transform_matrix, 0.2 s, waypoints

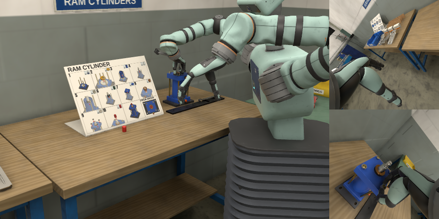R 418 -424 158, 1 0 -100, -65 -76 0, 4, tips 15 27 91, 16 51 92, 5 37 62. L 328 436 308, 0 0 -100, -94 -35 0, 81, tips 13 10 103, 18 -89 104, 3 -90 105. Base. Camera 346 1295 576, 8 -94 -33, -100 -9 1
right matrix: 0.761 -0.648 0.005 0.418 -0.648 -0.761 -0.001 -0.424 0.005 -0.003 -1.000 0.158; gripper: 0.004; thumb: 0.015 0.027 0.091; index: 0.016 0.051 0.092; middle: 0.005 0.037 0.062
left matrix: 0.347 -0.938 0.002 0.328 -0.938 -0.347 0.002 0.436 -0.001 -0.003 -1.000 0.308; gripper: 0.081; thumb: 0.013 0.010 0.103; index: 0.018 -0.089 0.104; middle: 0.003 -0.090 0.105
base: 0.000 0.000 0.000

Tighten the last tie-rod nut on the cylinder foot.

right matrix: 0.408 -0.913 0.003 0.419 -0.913 -0.408 -0.003 -0.424 0.004 -0.001 -1.000 0.157; gripper: 0.000; thumb: 0.016 0.035 0.086; index: 0.017 0.041 0.086; middle: 0.005 0.037 0.060
left matrix: 0.347 -0.938 0.002 0.329 -0.938 -0.347 0.003 0.436 -0.002 -0.003 -1.000 0.308
